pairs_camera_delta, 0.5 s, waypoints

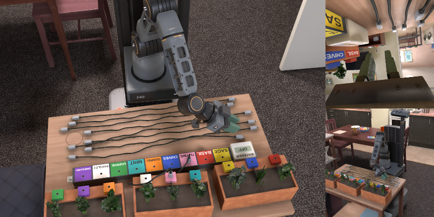R 248 57 1267, 83 38 41, 4 -77 63, 24. Base. Camera 1886, 0 -61 -79

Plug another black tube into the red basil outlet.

position x=+15 y=+17 z=+23 rotation rx=+0.9 ry=+1.3 rz=+0.1 | base forward=+0 left=+0 turn_left=+0.0
